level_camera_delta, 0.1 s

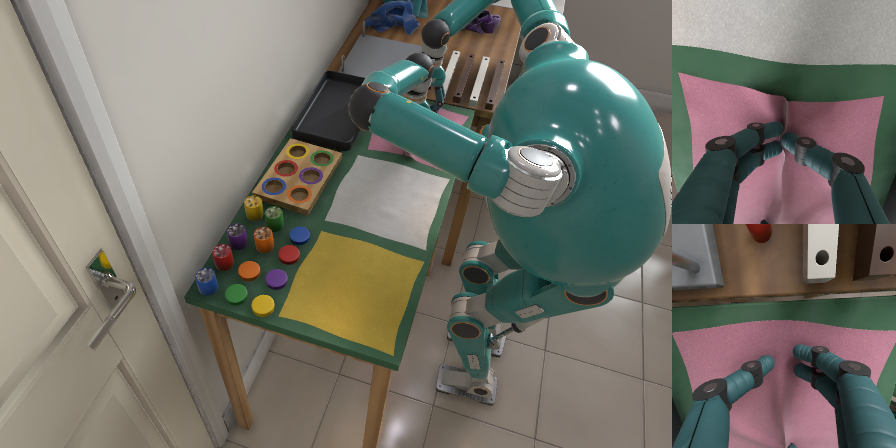R 264 992 1293, 0 100 -1, 94 0 -33, 20, tips 0 -19 145, 12 18 146, -12 18 146. L 208 994 1144, 1 100 0, -94 1 33, 0, tips 0 6 141, 12 -9 144, -12 -8 144. Base. Camera 1009, 1 76 65, 100 -1 0

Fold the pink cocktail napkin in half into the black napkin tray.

R500501500500500500508t500496501i500504501m500504501 L500500500500500500505t500504503i500498502m500497502 B500500500
